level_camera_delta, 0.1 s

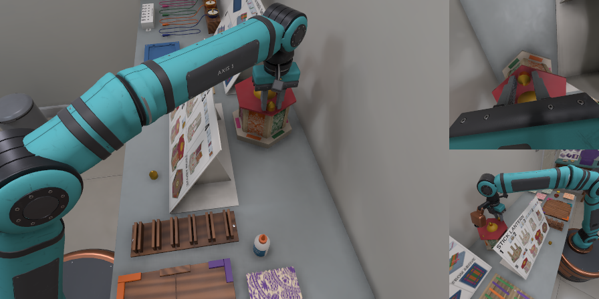R 120 533 568, 0 100 0, -99 0 -13, 32. Base. Camera 700, -2 79 61, 100 2 0

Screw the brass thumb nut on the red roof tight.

R500500500500438500500 B500500500
